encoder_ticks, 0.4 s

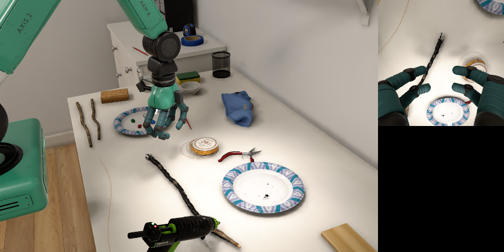R joints -18 38 115 4 28 -24, 473 139 115, -2 2 -100, 79 62 0, 46, tips 18 -33 135, 18 28 131, -18 28 131, -18 -28 131. Torso joints 783. Camera 252 -723 627, 27 83 -49, 94 -34 -6
1848,2480,3354,2090,2368,1776,46,18,-33,135,18,28,131,-18,28,131,-18,-28,131,783

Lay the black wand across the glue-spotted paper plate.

1816,2504,3412,2140,2279,1961,34,18,-31,133,18,21,129,-18,21,129,-18,-21,129,783
